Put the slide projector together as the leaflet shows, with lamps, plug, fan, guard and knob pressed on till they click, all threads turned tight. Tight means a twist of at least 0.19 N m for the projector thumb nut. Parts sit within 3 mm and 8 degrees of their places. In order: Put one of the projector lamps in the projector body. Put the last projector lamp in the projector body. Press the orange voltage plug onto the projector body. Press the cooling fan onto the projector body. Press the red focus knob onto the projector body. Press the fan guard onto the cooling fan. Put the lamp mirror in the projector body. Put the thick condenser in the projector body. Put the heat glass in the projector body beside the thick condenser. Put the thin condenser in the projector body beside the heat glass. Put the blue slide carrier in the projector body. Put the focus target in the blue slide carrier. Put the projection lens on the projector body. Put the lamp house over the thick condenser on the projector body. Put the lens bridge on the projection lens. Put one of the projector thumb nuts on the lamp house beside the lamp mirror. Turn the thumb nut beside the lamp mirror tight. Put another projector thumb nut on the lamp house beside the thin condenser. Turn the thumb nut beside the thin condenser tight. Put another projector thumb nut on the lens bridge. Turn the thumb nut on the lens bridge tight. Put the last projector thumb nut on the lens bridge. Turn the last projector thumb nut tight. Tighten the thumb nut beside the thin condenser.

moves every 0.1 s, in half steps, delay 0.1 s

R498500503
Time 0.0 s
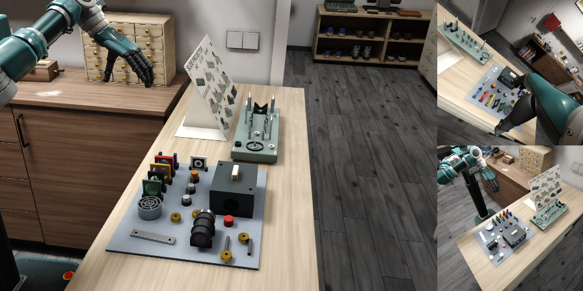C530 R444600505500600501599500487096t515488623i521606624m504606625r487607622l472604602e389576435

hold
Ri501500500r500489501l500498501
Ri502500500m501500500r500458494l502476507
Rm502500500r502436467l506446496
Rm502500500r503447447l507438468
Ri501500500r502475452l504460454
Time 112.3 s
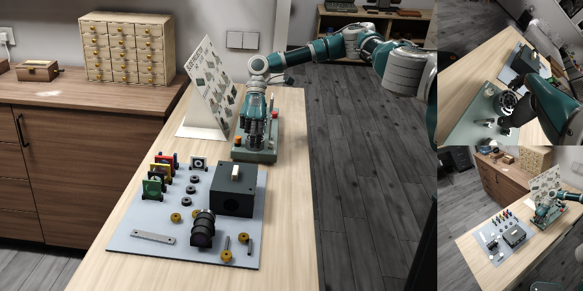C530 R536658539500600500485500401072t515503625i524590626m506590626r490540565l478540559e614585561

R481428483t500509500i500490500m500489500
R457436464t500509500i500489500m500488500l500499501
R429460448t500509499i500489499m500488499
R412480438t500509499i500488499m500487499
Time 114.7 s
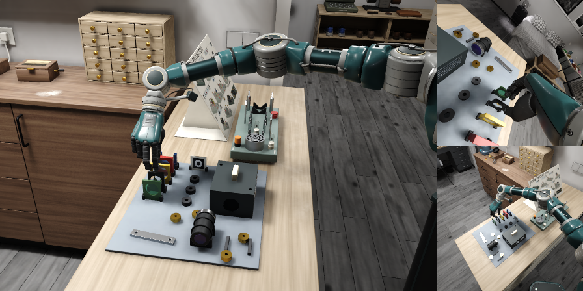C530 R462654488500600500485500401018t515530624i524563626m506563625r490540566l479539560e541586519

hold
hold
hold
R507496500
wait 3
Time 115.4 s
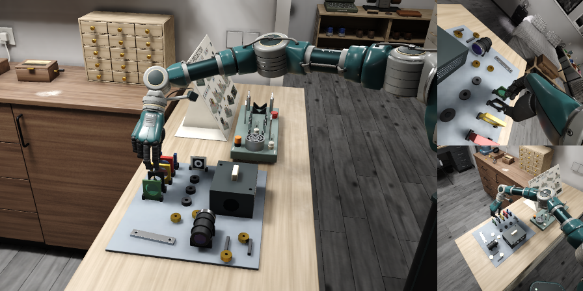C530 R462653488500600500485500401018t515530624i524563626m506563625r490540566l479539560e542586520

hold
hold
R506496499
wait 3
R506510499
R507524500500498500500
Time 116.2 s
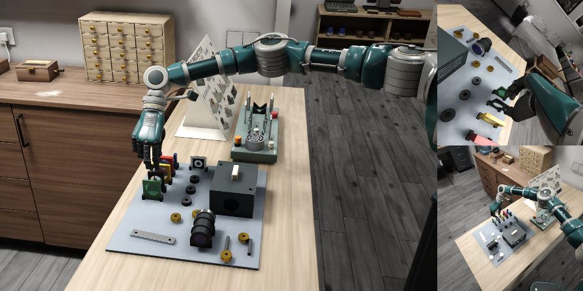C530 R462653488500600500485500401018t515530624i524563626m506563625r490540566l479539560e542586520

R506530499
R506526499
R506518499
R506510499
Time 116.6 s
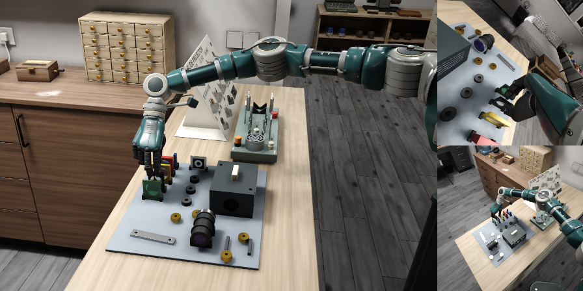C530 R463660488500600500485500401018t515530624i524563626m506563625r490540566l479539560e541589518

R506504499
R504500498
R504498498
hold
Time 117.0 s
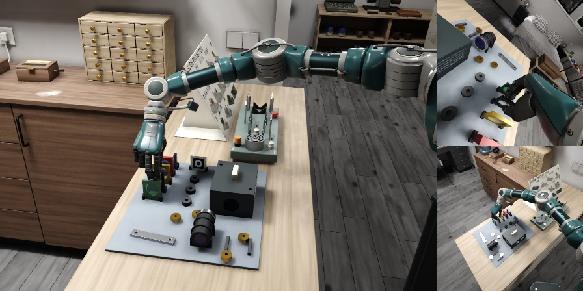C530 R463661488500600500485500401018t515530624i524563626m506563625r490540566l479539560e541589518

Rt500503500i500497500m500497500
Rt500505500i500494500m500495500
Rm500495500
Rt500504500i500494500m500495500
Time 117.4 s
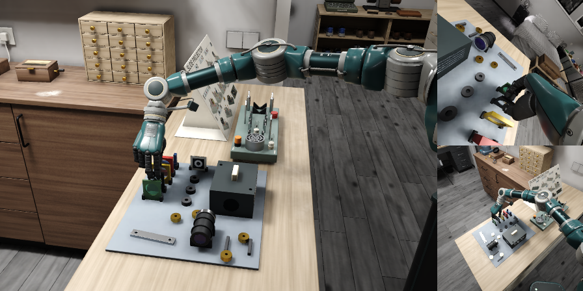C530 R463661488500600500485500401008t515535624i524558626m506558625r490540566l479539560e541589518

Rt500504500i500494500m500495500
Rt500504500i500494500m500495500
Rt500502500i500497500m500495500
Rt500503499i499497499m500499499
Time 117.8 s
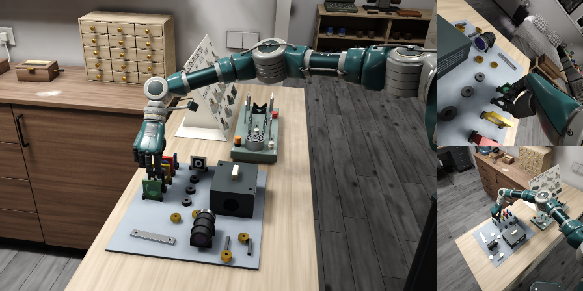C530 R463661488500600500485500401003t515536625i524554626m506554626r490540566l479539560e541589518

Rt501509497i499495498m500497498r500500498l500500498
Rt501515495i498493497m500496497r500500497l501500497
Rt501515495m499494497
Rt501515495i498492497m499493497r500500497l501501497
